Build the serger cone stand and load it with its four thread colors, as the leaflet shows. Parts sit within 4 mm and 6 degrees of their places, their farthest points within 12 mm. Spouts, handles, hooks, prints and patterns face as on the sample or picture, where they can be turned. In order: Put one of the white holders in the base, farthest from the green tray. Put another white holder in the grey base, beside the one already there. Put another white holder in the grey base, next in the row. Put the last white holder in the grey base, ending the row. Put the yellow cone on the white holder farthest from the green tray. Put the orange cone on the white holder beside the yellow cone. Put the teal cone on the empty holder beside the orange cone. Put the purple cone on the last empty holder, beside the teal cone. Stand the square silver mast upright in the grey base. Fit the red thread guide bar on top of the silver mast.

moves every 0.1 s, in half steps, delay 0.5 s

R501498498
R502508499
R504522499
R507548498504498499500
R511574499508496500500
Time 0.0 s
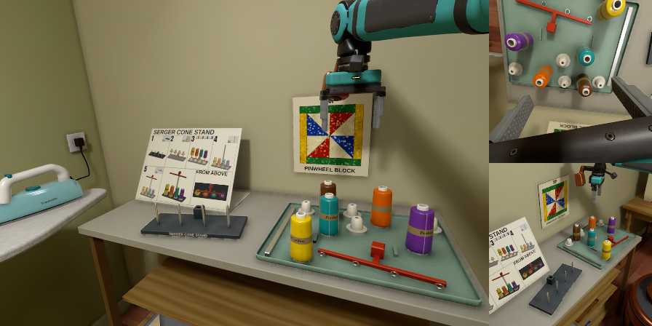C514 R564522409500600500400500507110

R515598500515492500500
R518616503521490500485
R519626505527488499500
R519630505529486500460
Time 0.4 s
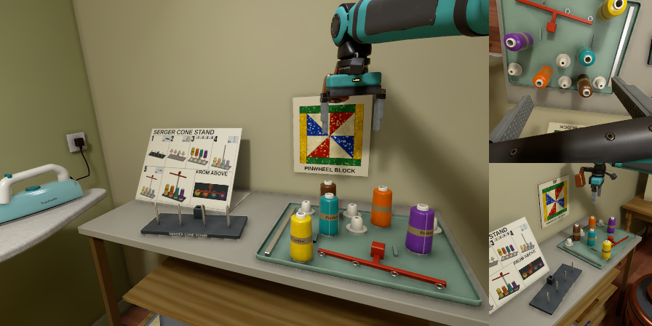C514 R565524409500600500400500507110

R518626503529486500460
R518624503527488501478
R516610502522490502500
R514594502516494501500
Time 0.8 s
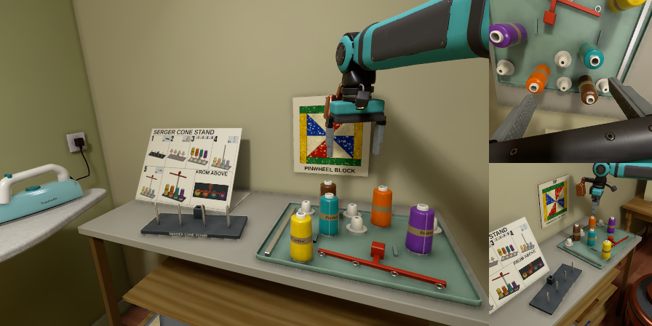C514 R567541409500600508400500502095

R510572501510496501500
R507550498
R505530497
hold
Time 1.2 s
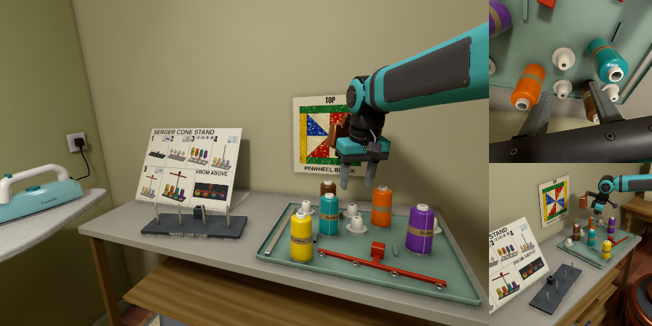C514 R570562410499597523400500495052

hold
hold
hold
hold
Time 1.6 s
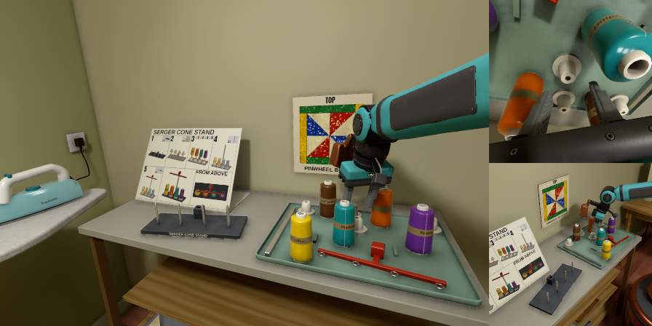C514 R572575411497596529400500492052

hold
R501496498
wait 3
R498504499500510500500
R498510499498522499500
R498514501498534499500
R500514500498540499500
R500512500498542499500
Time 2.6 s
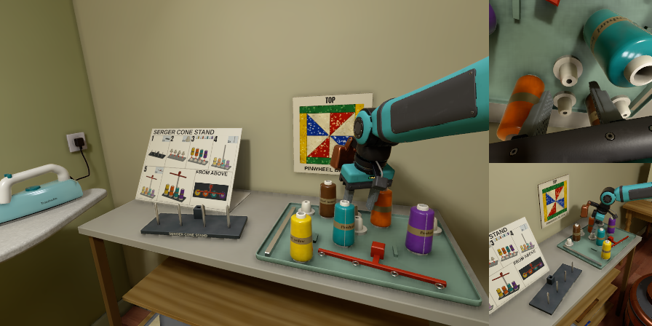C514 R572575411497596529400500492052

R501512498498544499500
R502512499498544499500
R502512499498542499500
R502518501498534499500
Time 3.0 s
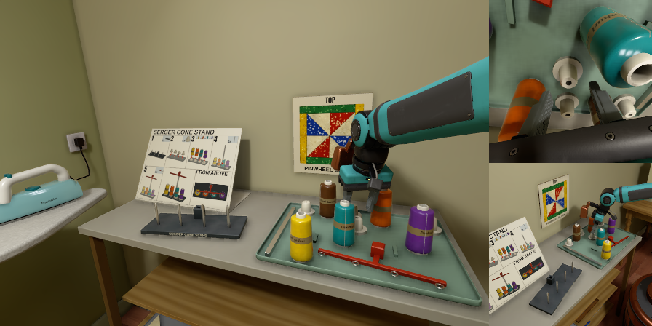C514 R572577411500596528400500502052

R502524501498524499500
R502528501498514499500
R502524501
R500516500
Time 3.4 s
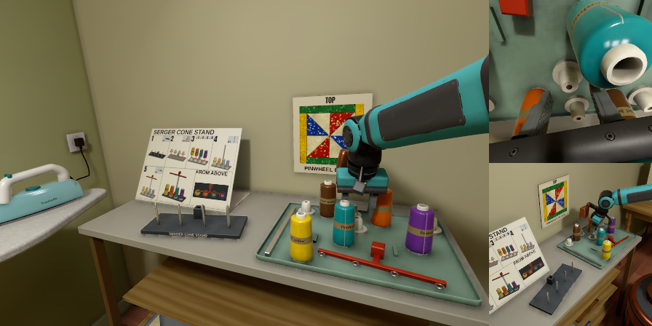C514 R572580411508596526405500530052

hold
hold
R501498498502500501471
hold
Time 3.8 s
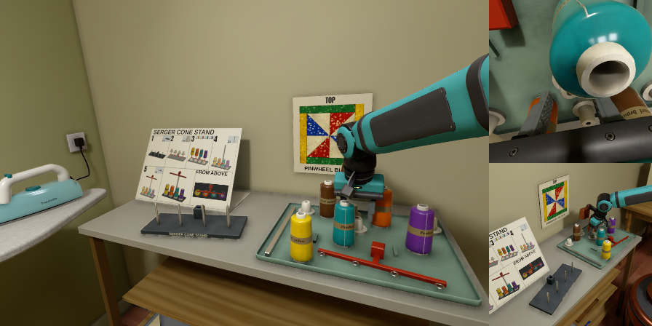C514 R572583411512596524409500542052

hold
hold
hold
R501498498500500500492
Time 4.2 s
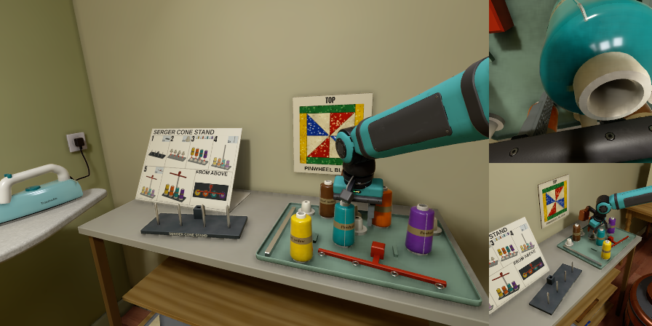C514 R572586412512597523410501543052

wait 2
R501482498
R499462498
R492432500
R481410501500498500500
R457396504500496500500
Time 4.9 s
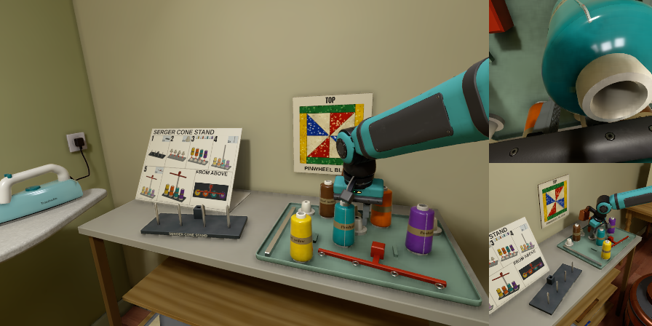C514 R572586412512596524410500543028

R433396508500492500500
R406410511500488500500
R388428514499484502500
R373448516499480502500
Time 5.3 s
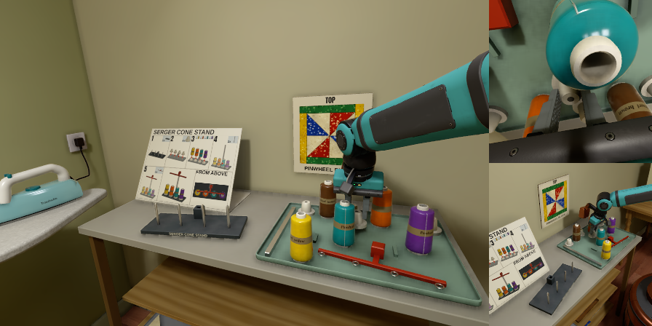C514 R572579412512596524410500543028

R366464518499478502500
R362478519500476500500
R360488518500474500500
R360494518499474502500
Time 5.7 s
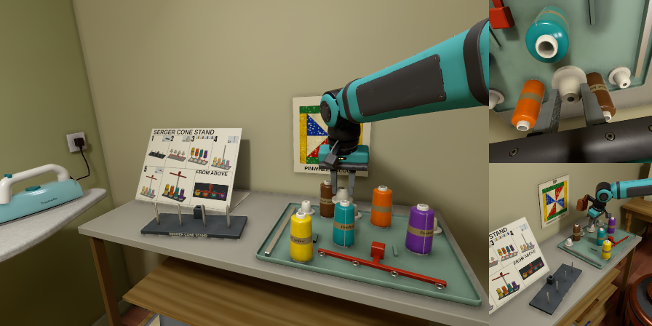C514 R561563413511596524408501539028

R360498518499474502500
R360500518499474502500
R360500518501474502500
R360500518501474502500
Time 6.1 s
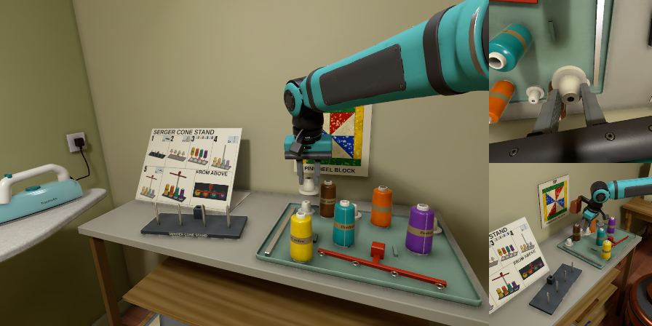C514 R538557417508596525404501527028

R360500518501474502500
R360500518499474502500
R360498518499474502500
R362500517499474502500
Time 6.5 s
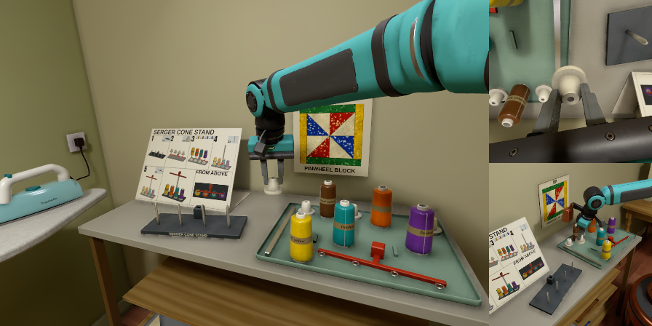C514 R515557420504597526401501512028

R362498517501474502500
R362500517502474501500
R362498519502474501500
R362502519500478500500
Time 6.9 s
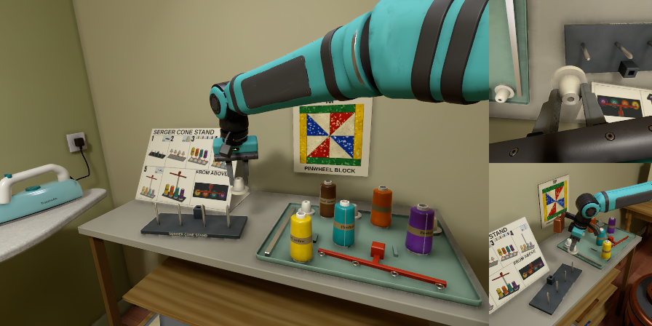C514 R492557423500596526400501498028

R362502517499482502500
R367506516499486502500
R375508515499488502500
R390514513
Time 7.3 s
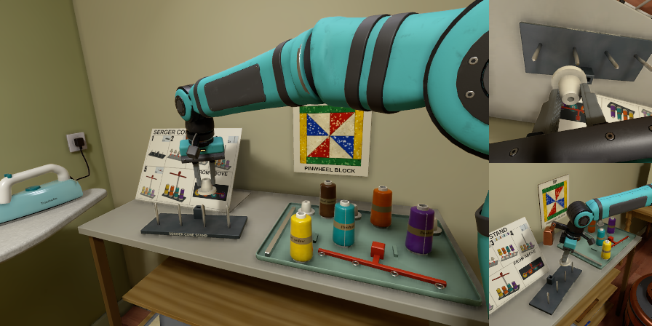C514 R468557426496596526401501483028

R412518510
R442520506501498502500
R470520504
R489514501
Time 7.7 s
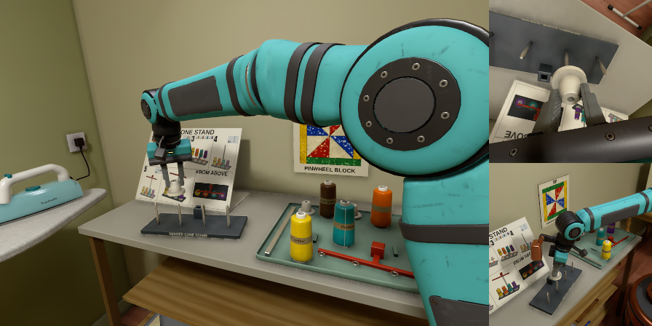C514 R445558430493596525404501473028

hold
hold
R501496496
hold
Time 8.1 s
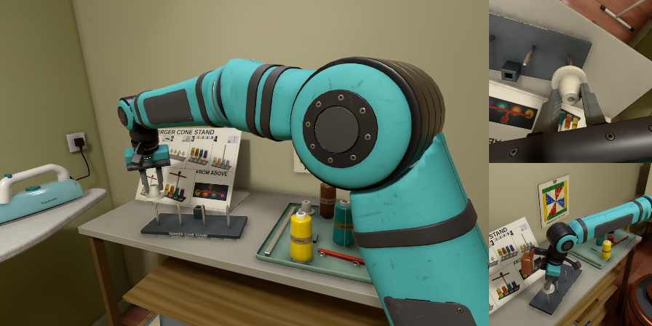C514 R431561432492596525405500470028

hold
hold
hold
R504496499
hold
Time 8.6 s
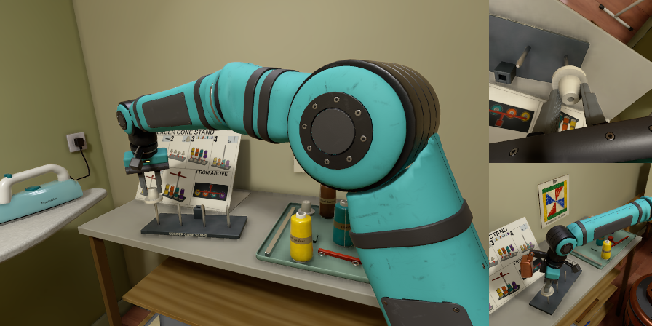C514 R430563432492596526405500470028

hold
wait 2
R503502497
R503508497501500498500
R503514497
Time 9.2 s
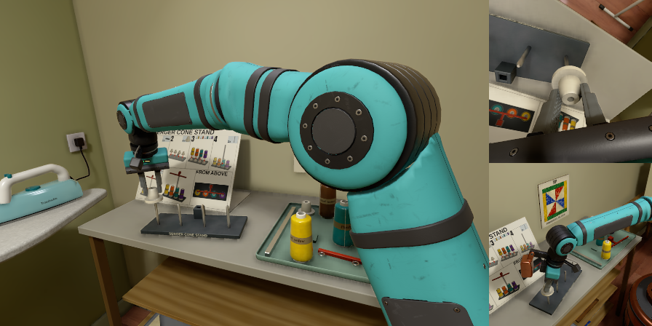C514 R430563432492596526405500470028

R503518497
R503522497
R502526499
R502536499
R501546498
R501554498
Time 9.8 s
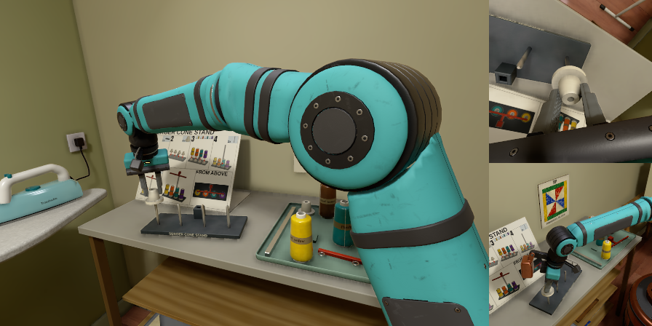C514 R431564432492596526405500470028

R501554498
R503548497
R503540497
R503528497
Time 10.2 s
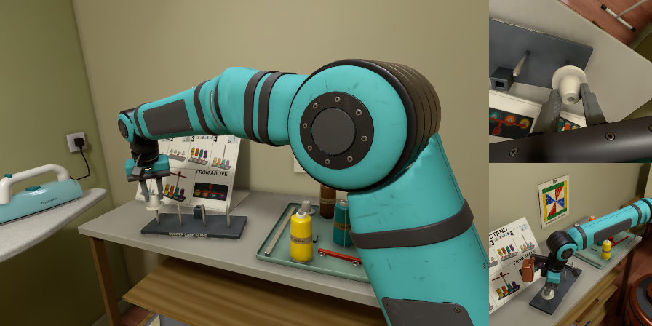C514 R431569432493596526405501470028

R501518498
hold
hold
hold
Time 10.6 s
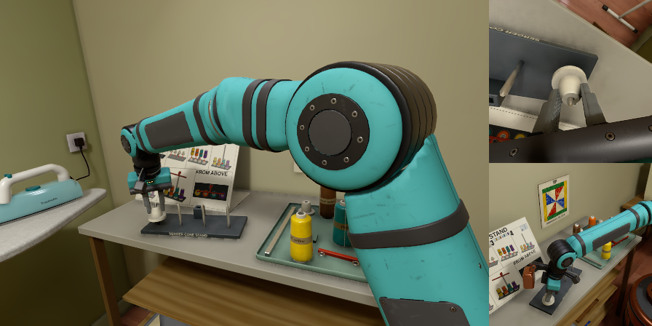C514 R431579432493596526405501470028

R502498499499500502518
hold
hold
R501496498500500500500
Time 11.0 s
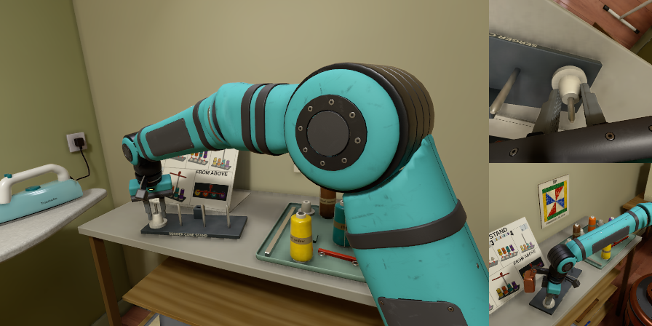C514 R431583432493596526405501470028

R501494498
R501480498
R503462497
R509432498
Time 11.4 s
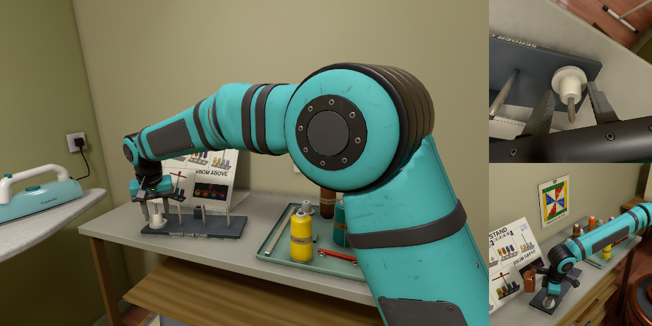C514 R431583432492596525405500470046

R519414499500502500500
R553416503500508500500
R590430507500516500500
R620452509502526501500
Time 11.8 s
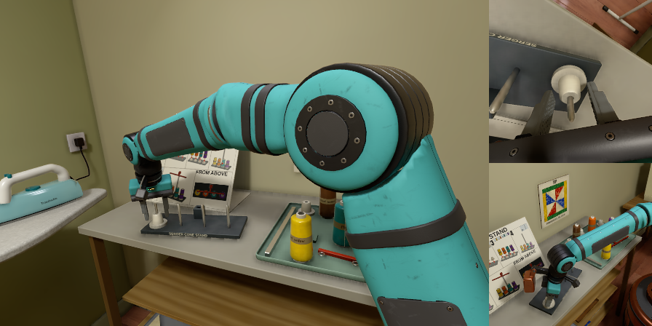C514 R431582432492596525405500470046

R630468512502536501500
R622482510502542501500
R612490509502546499500
R604492509502548499500
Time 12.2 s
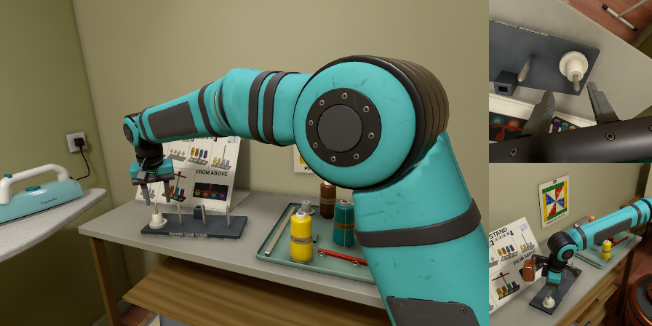C514 R435570432493596525404500472046

R602494508502548499500
R602496508502548499500
R600496506502548499500
R600496506502548499500
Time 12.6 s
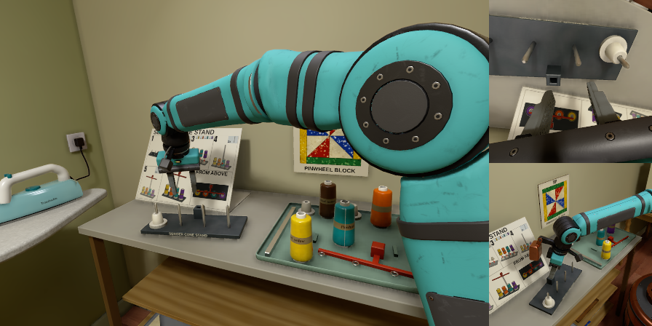C514 R455565434497596527400500492046

R598496505502548499506
R600496506503548497500
R600498506503548497500
R600498508503546497500
